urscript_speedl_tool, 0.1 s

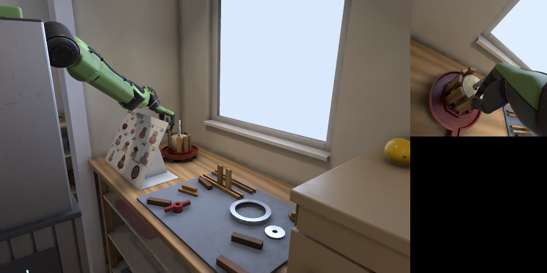R -193 371 1374, 8 99 -11, 95 -4 32, 0, tips 16 37 125, 16 56 126, 7 45 62, -10 43 56. Camera 529, 0 28 96, 100 0 0

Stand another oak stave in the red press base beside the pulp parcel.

speedl(in_tool([0.005, 0.005, 0.044, 0.00, 0.00, 0.00]), a=5)
rq_move(255)
set_thumb([0.000, 0.000, 0.000])
set_index([0.000, 0.000, 0.000])
set_middle([0.000, 0.000, 0.000])
set_ring([0.000, 0.000, 0.000])
